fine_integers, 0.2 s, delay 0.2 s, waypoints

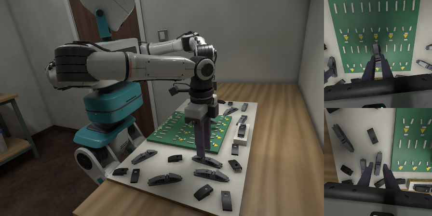R 527 -185 64, 0 0 -100, 16 99 0, 34. L 486 17 76, -1 1 -100, -7 100 1, 18. Base. Camera 667 -684 426, -44 82 -37, 89 43 -12
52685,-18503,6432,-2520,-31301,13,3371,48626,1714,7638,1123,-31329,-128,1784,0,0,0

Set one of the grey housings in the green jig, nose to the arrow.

52668,-18472,6438,-2485,-31321,4,3285,49095,1185,7038,-519,-31408,38,47,-1,4,4
